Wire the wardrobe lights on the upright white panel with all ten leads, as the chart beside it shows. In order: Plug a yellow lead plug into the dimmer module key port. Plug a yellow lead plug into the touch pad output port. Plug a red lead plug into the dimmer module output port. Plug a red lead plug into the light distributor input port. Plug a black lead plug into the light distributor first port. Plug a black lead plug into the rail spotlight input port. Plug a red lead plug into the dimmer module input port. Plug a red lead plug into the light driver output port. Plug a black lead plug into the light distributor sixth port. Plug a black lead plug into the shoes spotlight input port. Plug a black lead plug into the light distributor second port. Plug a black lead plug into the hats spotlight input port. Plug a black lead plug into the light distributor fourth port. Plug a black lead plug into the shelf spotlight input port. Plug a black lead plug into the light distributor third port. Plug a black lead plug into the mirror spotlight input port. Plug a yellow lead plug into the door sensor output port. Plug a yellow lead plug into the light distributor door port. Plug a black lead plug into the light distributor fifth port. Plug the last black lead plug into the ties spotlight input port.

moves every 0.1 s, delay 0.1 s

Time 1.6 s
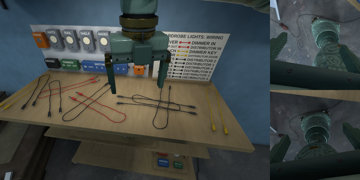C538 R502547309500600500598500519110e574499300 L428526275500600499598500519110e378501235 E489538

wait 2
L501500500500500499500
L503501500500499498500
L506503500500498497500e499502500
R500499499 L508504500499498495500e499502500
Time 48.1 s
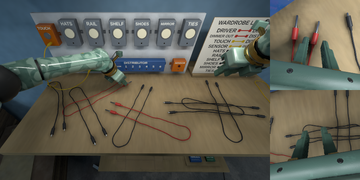C545 R579568335500587550600500500026e631523256 L487609370537586534566501425027e418547300 E500545

L500501500500501500500
L500503500500502500500
L500505499500502500500
L501505499500502500500
L501505500499502500500
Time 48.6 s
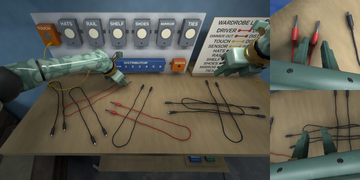C545 R579568335500587550600500500026e631523256 L487611370538586533565501424027e418548300 E500545

L501505500499502499500
L500506500500502500500
L500505500500501500500
L501504501
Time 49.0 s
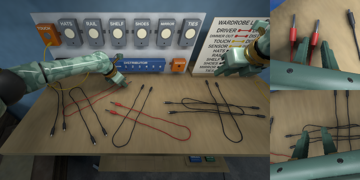C545 R579568335500587550600500500026e631523256 L487613371539586531562500422027e419550300 E500545

L502503502
L503503503
L504503503
L503503503
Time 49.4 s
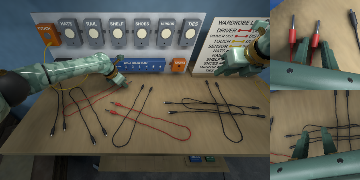C545 R579568335500587550600500500026e631523256 L488615371540586531562500422027e421551301 E500545

L499499499
hold
hold
L500500499
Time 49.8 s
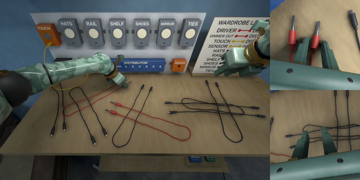C545 R579568335500587550600500500026e631523256 L488615372540586531562500422027e421551300 E500545

hold
hold
L500500500500500500474
hold
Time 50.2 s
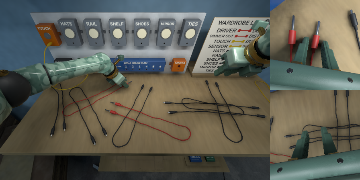C545 R579568335500587550600500500026e631523256 L488615372540586531562500422027e421551301 E500545

hold
L500499499
hold
hold
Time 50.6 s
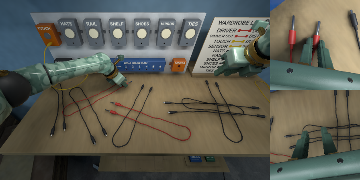C545 R579568335500587550600500500026e631523256 L488615372540586531562500422012e421551301 E500545

L499492499
L497483496
L488471486
L478464476500497500500
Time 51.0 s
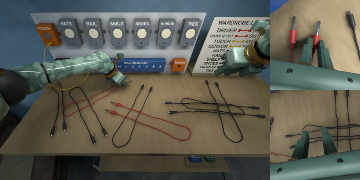C545 R579568335500587550600500500026e631523256 L487612371539586531562500422012e420550300 E500545

L466464466500491500500
L458469461499485500500
L451475460499481500500
L446481466499479500500
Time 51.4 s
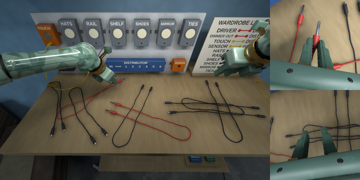C545 R579568335500587550600500500026e631523256 L475598358535586537571501430012e400539293 E500545

L440489483499477500500e464486469
L439496505499477500500
L450503531499477500500
L464508549500477500500
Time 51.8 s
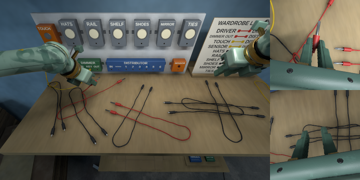C545 R579568335500587550600500500026e631523257 L451593352523586545590500456012e385534281 E500545

L479509553501477501500
L488508546501478501500
L494505532501482501500
L498502520501488500500
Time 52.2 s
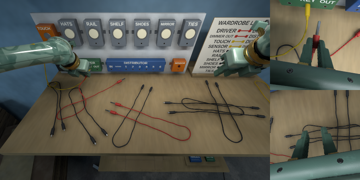C545 R579568335500587550600500500026e631523256 L440597372507587549599500487012e393536288 E500545

L499501509501494500500
L500500503
L500499500
hold
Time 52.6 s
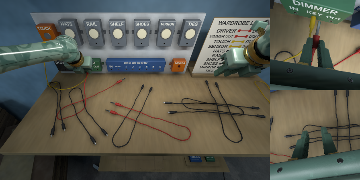C545 R579568335500587550600500500026e631523256 L439598377501587550600500498012e398536292 E500545

L501500499
L505501499
L510503500500499500500
L514507501
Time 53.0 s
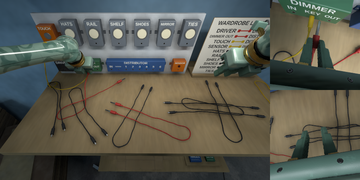C545 R579568335500587550600500500026e631523257 L441598377501587550600500498012e399536292 E500545

L515511501
L512512502501500500500e510502506
L508511504e509503505
L504506506
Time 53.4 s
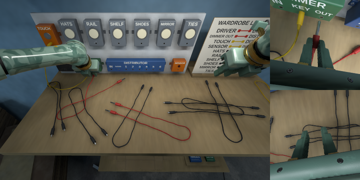C545 R579568335500587550600500500026e631523256 L446603378501586550600500499012e403538295 E500545

L501502507
L500499507
L500499507
L500499509
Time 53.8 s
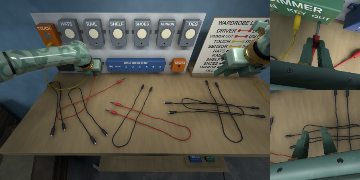C545 R579568335500587550600500500026e631523256 L447604381501586551600500499012e406539296 E500545

L500500511
L500499512
L500499514
L501500513
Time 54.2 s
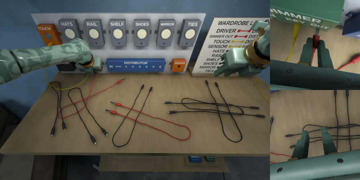C545 R579568335500587550600500500026e631523257 L447604386501587550600500499012e409540298 E500545

L500500513
L500500512
L500500509
hold
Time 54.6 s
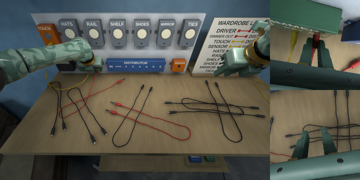C545 R579568335500587550600500500026e631523257 L447604389500587550600500499012e413541300 E500545

hold
hold
L500500503
L500500500502500500512
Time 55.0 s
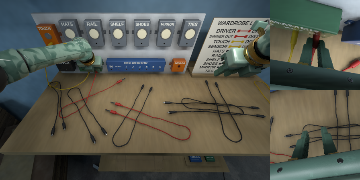C545 R579568335500587550600500500026e631523257 L447604389500587550600500499012e414542300 E500545

hold
L500499500
hold
hold
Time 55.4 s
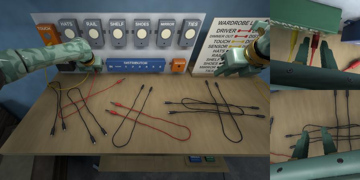C545 R579568335500587550600500500026e631523257 L447604388500586551600500499024e412541299 E500545

hold
hold
L500493495
L500486489
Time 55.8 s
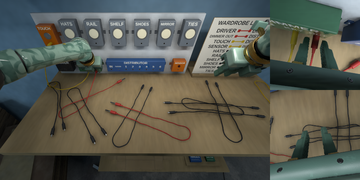C545 R579568335500587550600500500026e631523256 L447603388500586551600500499024e412541299 E500545

L501479475
L504477460500501500484e470478485
L509480448500506500500e465480480
L515486442499512500500e468484479
